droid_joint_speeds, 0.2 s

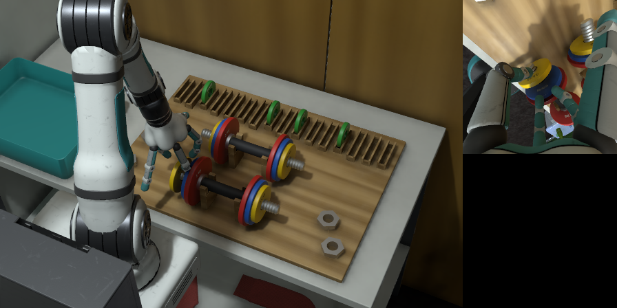R joints -23 19 132 -27 24 137, 457 119 145, 19 -12 -97, 0 -99 12, 47, tips 0 -33 147, 111 -36 131, 18 25 146, -19 25 146, -106 -34 135. Torso joints 737. Base. Camera -482 -537 1354, 60 33 -73, 45 -89 -3

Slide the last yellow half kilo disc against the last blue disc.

[0.01, -0.09, 0.01, 0.08, 0.07, -0.10, 0.54, 0.000, -0.038, -0.002, 0.006, -0.003, -0.007, 0.021, 0.032, -0.002, -0.031, 0.042, -0.004, -0.006, -0.002, -0.005, 0.000, 0.000, 0.000, 0.00]
